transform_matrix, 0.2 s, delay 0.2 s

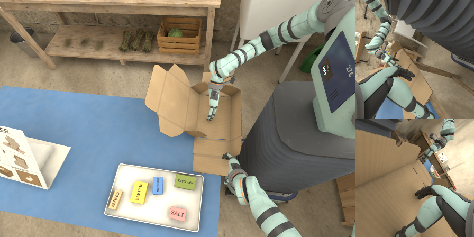R 405 -74 812, 16 2 -99, 1 100 2, 81, tips 12 -11 102, 18 89 104, 3 90 105. L 330 210 828, 31 -1 -95, -1 100 -1, 81, tips 13 10 103, 18 -89 104, 3 -90 105. Base. Camera 440 425 1616, 13 -47 -87, -99 -14 -7
right matrix: -0.987 0.011 0.161 0.405 0.014 1.000 0.019 -0.074 -0.161 0.021 -0.987 0.812; gripper: 0.081; thumb: 0.012 -0.011 0.102; index: 0.018 0.089 0.104; middle: 0.003 0.090 0.105
left matrix: -0.950 -0.005 0.313 0.330 -0.009 1.000 -0.009 0.210 -0.313 -0.011 -0.950 0.828; gripper: 0.081; thumb: 0.013 0.010 0.103; index: 0.018 -0.089 0.104; middle: 0.003 -0.090 0.105
base: 0.000 0.000 0.000

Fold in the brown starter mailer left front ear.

right matrix: -0.988 0.009 0.151 0.404 0.009 1.000 -0.006 -0.074 -0.151 -0.004 -0.988 0.803; gripper: 0.072; thumb: 0.016 -0.004 0.104; index: 0.018 0.090 0.104; middle: 0.005 0.094 0.105
left matrix: -0.855 0.025 0.518 0.270 0.003 0.999 -0.043 0.195 -0.519 -0.035 -0.854 0.820; gripper: 0.080; thumb: 0.013 0.010 0.104
